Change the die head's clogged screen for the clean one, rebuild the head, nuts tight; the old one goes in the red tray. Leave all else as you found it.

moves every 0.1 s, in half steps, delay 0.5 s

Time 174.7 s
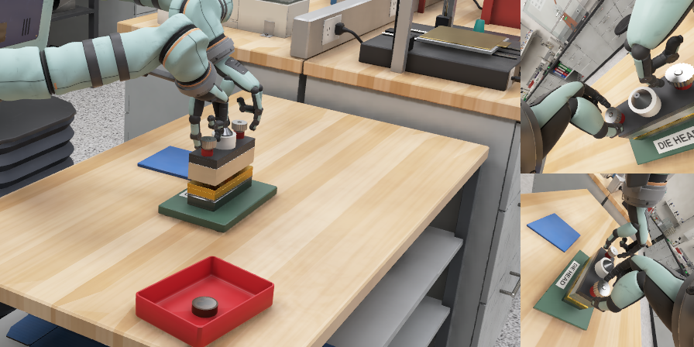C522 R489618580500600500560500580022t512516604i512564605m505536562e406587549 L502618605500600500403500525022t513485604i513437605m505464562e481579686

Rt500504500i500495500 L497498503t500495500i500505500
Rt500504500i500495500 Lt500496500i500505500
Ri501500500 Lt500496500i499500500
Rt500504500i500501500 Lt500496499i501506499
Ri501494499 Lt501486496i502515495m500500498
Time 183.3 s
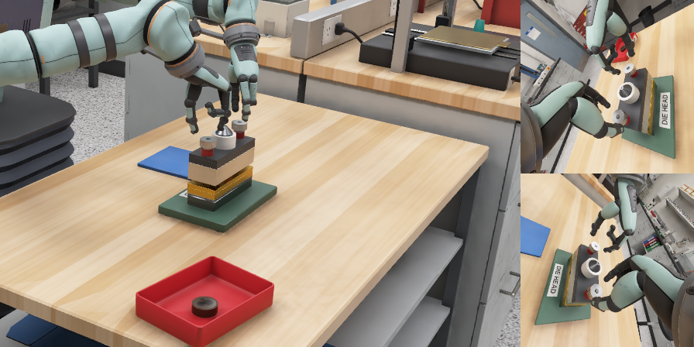C522 R489612580500600500587500550021t512516604i513563606m505536563e402582544 L502612605500600500463500593022t513485605i512436605m505464561e483583698

R481454497500508500500t500486500i500513500 L495468509t500514500i500487500
R474458495500520500500t500484500i500516500 L490460520t500516500i500484500
R470472494500530500500 L484462532
R466480493500532500500 L485470540
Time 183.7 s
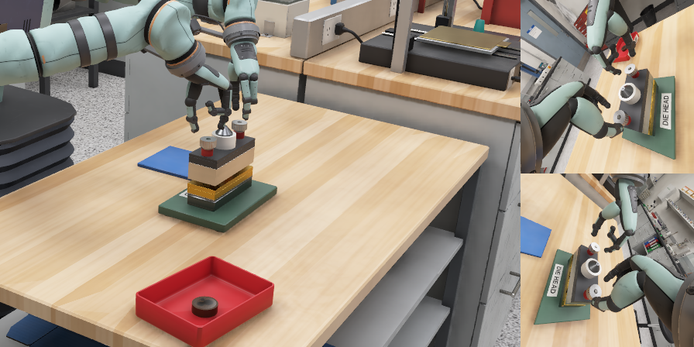C522 R489611580500600500587500550022t512515604i513563606m505536563e402582544 L502612605500600500463500593022t513485604i513436605m505464562e483583698

R461484492500534500500 L485478543
R461486489500534500500 L483484542500502500500
R463486490500532500500 L486486539
R467486492500528500500 L489488533
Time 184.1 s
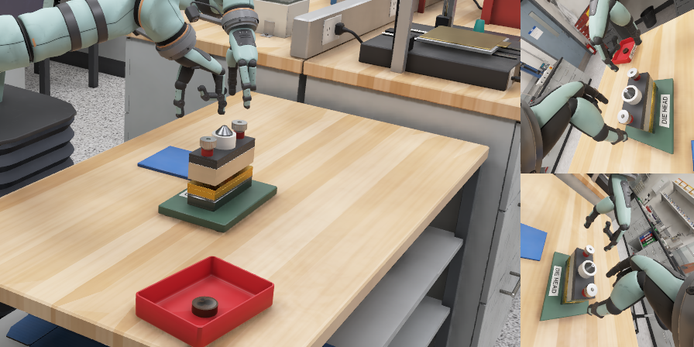C522 R483603579500600500594500534047t512499605i513581606m505536563e397576541 L500604610500600500463500593047t513501604i512419606m505464562e484579702

R471488493501522501500 L488488527
R477492495501518501500 L491490522
R483494498500514500500 L494492516
L495494509
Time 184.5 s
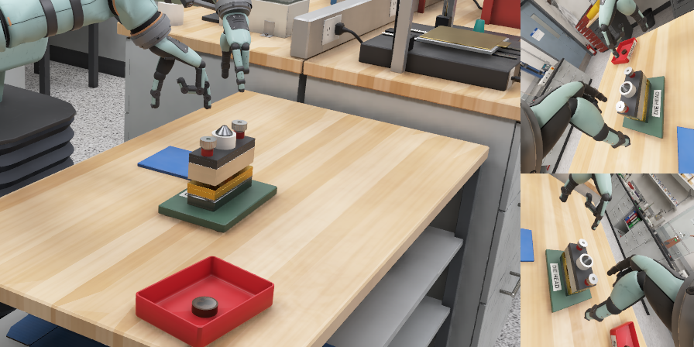C522 R476601576501600499599499512049t512497604i513581606m505536563e390571536 L497601618501600500464501593049t513503604i512418606m505464562e484577711

R497496500
hold
hold
hold
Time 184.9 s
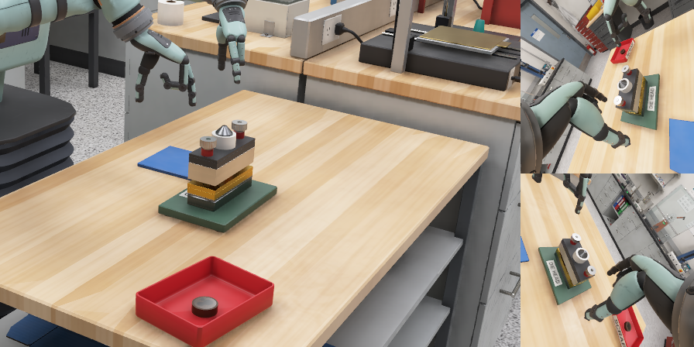C522 R471600575501600500600499497049t512497604i513581606m505536563e386568535 L496600623500600500464500593049t513503604i512418606m505464562e484576716

hold
hold
hold
hold
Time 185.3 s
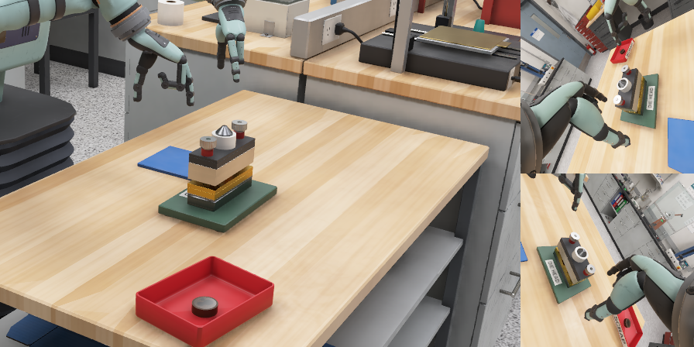C522 R471600575500600500600500497049t512497604i513581606m505536563e386568535 L496599623500600500464500593049t513503604i512418606m505464562e484576716

hold
hold
hold
hold
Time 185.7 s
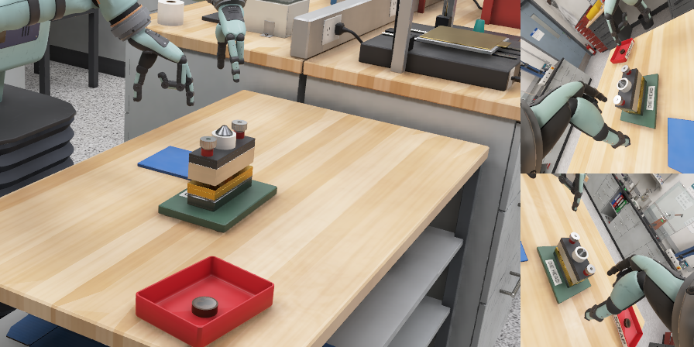C522 R471600575500600500600500497049t512497604i513581606m505536563e386568535 L496599623500600500464500593049t513503604i512418606m505464562e484576716

hold
hold
hold
hold
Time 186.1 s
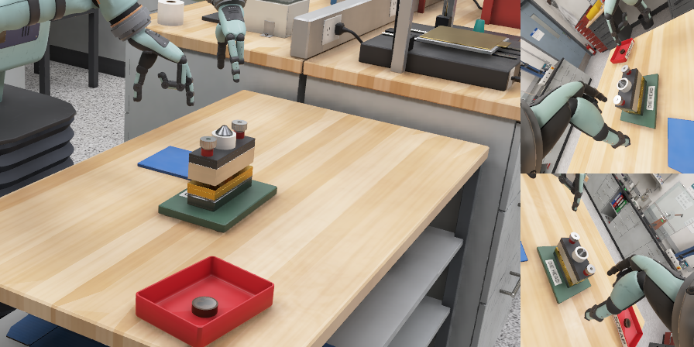C522 R471600575500600500600500497049t512497604i513581606m505536563e386568535 L496599623500600500464500593049t513503604i512418606m505464562e484576716

done
